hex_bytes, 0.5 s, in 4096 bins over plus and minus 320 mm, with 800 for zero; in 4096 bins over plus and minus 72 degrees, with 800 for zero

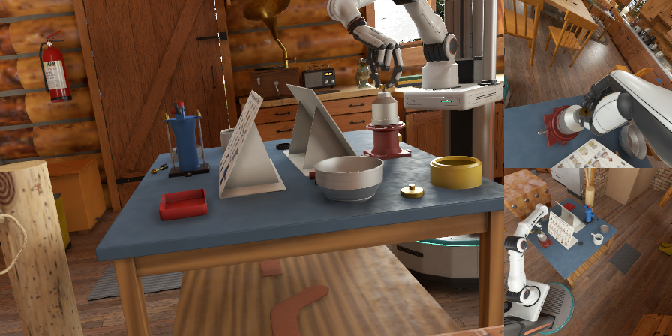R 432 116 1505, -1 100 0, 75 1 -66, 20, tips 22 45 177, 34 85 178, 9 88 178, -15 61 79, -31 59 72. Base. Camera 1097, -3 23 97, 99 11 0

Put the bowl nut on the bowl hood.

8058068357F580084EF5B8008008008008008007FF7F87FB800800800800800800800800800
